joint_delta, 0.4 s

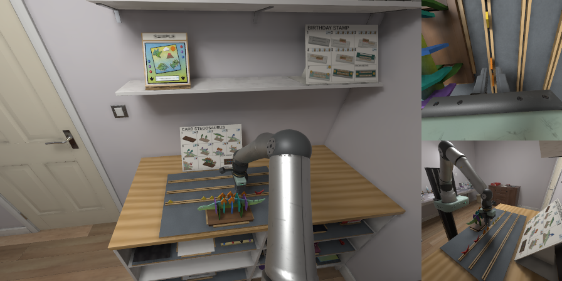R joints 20 45 18 95 -19 42 -83, 590 -73 898, 0 0 -100, 100 0 0, 15. Torso joints 571. Base. Camera 21 139 1603, 83 -10 -55, -12 -99 0

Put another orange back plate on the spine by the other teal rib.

R497510496501496488503500 B500500500
